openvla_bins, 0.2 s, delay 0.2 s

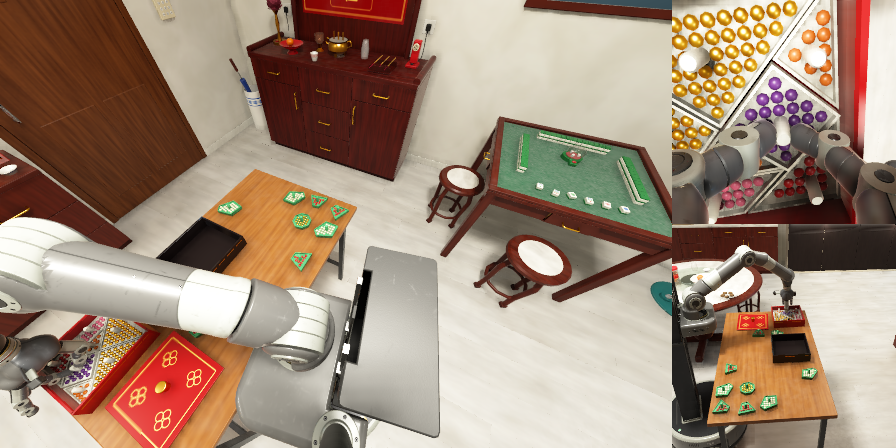R -753 407 635, -5 66 75, -58 60 -55, 7, tips 0 -17 175, 30 95 177, 0 13 177, -30 95 177. Base. Head -76 53. Camera 812, 0 -60 -80

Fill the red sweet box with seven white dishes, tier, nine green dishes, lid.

128 129 129 128 128 128 0 128 128 128 128 128 128 128 128 128 128 128 128 128 128 128 128 128
